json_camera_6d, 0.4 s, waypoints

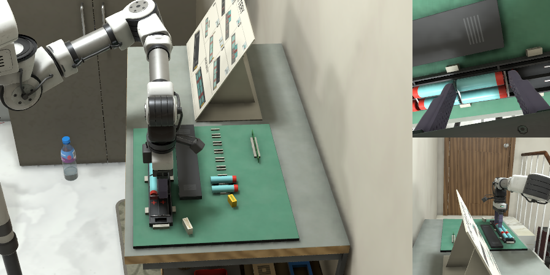R -106 106 1576, -3 74 68, 8 68 -73, 72. Camera 1115, 2 -78 -63
{"arm": {"position": [-0.106, 0.106, 1.576], "rotation": [0.996, -0.033, 0.083, 0.083, 0.677, -0.731], "gripper": 0.072}}

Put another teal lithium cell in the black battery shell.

{"arm": {"position": [-0.106, 0.101, 1.572], "rotation": [0.996, -0.033, 0.084, 0.084, 0.677, -0.731], "gripper": 0.072}}
